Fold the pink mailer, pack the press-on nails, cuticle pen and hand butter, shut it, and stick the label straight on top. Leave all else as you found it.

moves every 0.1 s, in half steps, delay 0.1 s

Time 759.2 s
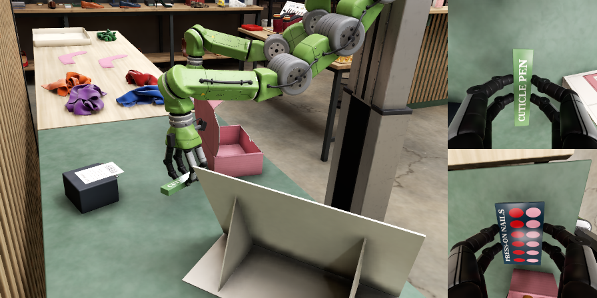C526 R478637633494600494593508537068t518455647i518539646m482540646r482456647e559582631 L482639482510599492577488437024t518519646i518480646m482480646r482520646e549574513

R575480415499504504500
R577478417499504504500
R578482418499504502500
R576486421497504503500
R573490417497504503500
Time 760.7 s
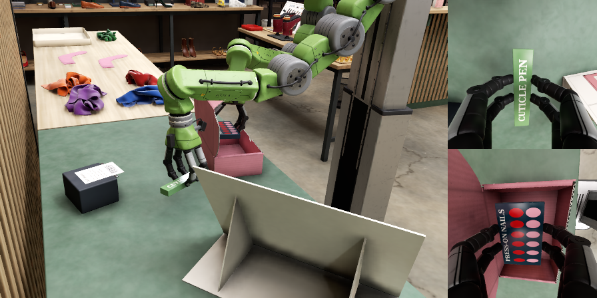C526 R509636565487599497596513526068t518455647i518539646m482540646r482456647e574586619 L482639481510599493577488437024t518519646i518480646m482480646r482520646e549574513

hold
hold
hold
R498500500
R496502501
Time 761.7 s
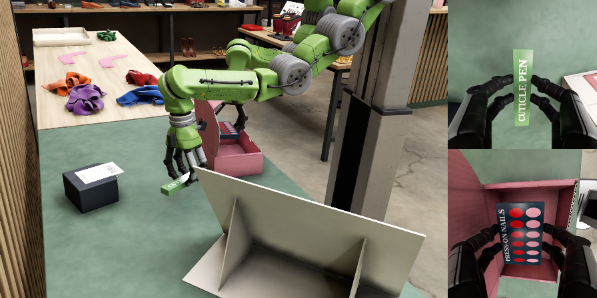C526 R508639566486599496595515526068t518455647i518539646m482540646r482456647e574587620 L482638482510599493577488437024t518519646i518480646m482480646r482520646e549574513

R496590509499500502500
R499578504
R502558501
R502534501t500510499i500482497m500482497r500522497
R502516501t500503500i500494500m500494500r500508500
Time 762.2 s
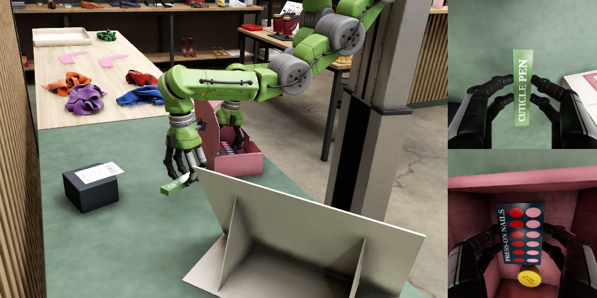C526 R507658567485599496595515526068t518455647i518539646m482540646r482456647e575591620 L482639482510599493577488437024t518519646i518480646m482480646r482520646e549574513

R502504501t500499500i500501500m500501500r500499500
Rt500499500i500501500m500501500r500499500
Rt500498500i500501500m500501500r500499500
Rt500498500i500502500m500502500r500499500
Rt500495500i500507500m500507500r500495500
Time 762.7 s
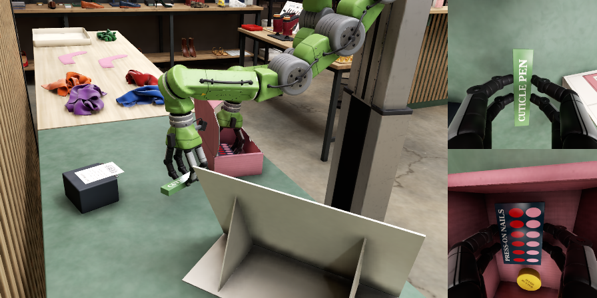C526 R507658567485599496595516526074t518452647i518542646m482542647r482452647e575591620 L482638482510599493577488437024t518519646i518480646m482480646r482520646e549574513

Rt500494500i500512500m500512500r500493500
Rt500497500i500513500m500513500r500495500
Rt500500499i500511500m500511500r500499500 Li500524489r500480493
Rt500501500i500508500m500508500
Rt500501500i500506499m500506499
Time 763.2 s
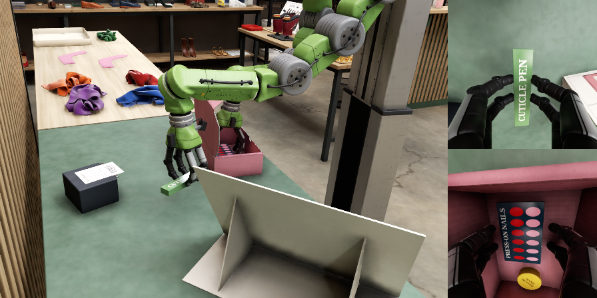C526 R507658567485599496595515526089t518448646i518553647m482553647r482447647e575591620 L482638482510599493577488437024t518520646i518480646m482480646r482520646e549574513

hold
Rm500503499
Ri500502500
Ri500501500m500501500
Ri500500501m500499500
R503500503i500499501 L507496503500502500500
R503494503m500498501 L533492509502516500500
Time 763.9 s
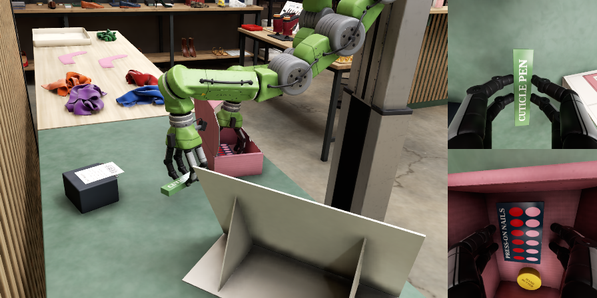C526 R508658567485599496595515526090t518448647i518555647m482555646r482448647e575591620 L483638482510599493577488437024t518520646i518480646m482480646r482520646e550574513

R500488502i500499500m500497501 L561486515502528501500
R502480501i500498500 L574484520504534501500
R502476501i500497500m500498500 L576484519504538499500
R502470501 L573486522504538499500
R500466502m500499500 L569486523504536499500
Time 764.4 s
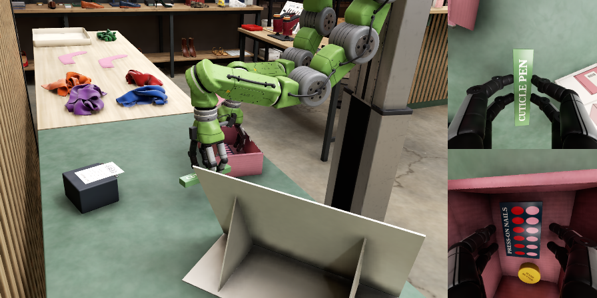C526 R508653567485599496595516526088t518448647i518552647m482552647r482448647e575591621 L500635486506600493554491416024t518520646i518480646m482480646r482520646e568585518

R500464500 L567488524504536499500
R500464500 L566488526502538500500
R500462500 L562488529502538500500
R503462503 L561488531502538500500
R505464503 L557490532502536500500
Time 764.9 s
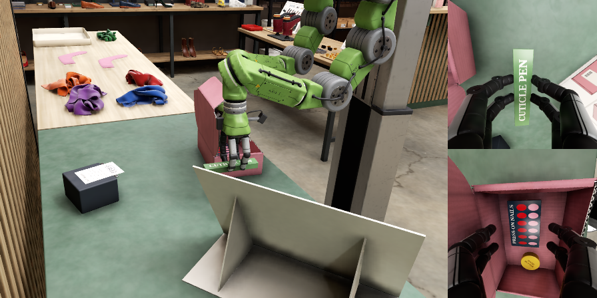C526 R508643567485599496595516526087t518448647i518552647m482552647r482448647e575589620 L517631493502600494522493403024t518520646i518480646m482480646r482520646e585589525

R510468506 L553492533502536500500
R519474510 L547494534502538500500
R524478515502498500500 L543494537502538500500
R529484518 L540494540502536500500
R529486518 L537494543500536500500
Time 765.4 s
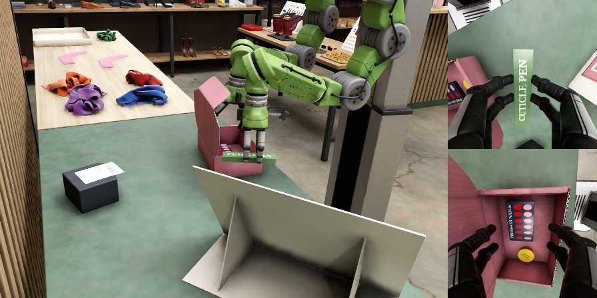C526 R512636570485599496595516527087t518448647i518552647m482552647r482448647e578588623 L529630502500600494488494401024t518520646i518480646m482480646r482520646e599589531

R531488519 L531496544500536502500
R531490519 L525498546500536502500
R533494519 L519500549500536502500
R533496519 L514500552500536502500
R533498519 L506500554500536502500
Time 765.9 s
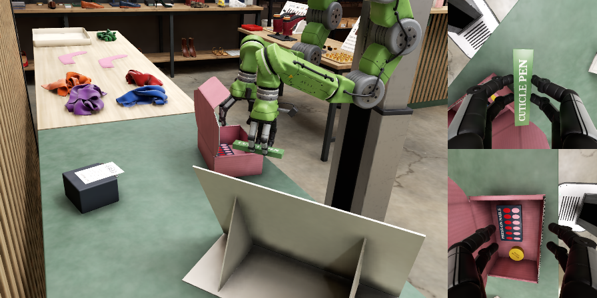C526 R521634575485599496595516527087t518448647i518552647m482552647r482448647e585587629 L535629515496600495456493411024t518520646i518480646m482480646r482520646e609589534

R531500519 L500502555500538502500
R531502519 L495504559500538502500
R533504519 L492504561500536502500
R533506519 L482506564499536502500
R531508519500502500500 L474508566499536502500
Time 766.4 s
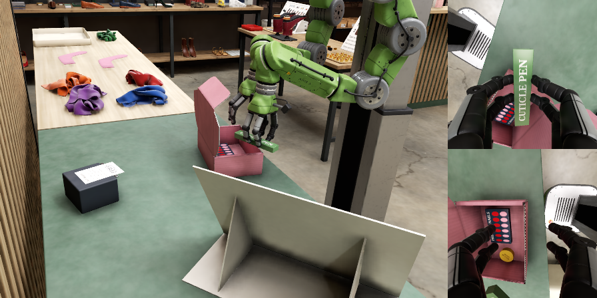C526 R529635580485599496595516527087t518448647i518552647m482552647r482448647e592587636 L532631531493600495428492431024t518520646i518480645m482480646r482520646e611589532

R531508519 L465510570499536502500
R531508519 L457510571499536502500
R531506519 L448512576499536502500
R533506519500500500500 L442514577500536502500
R533504519 L438514578499536502500
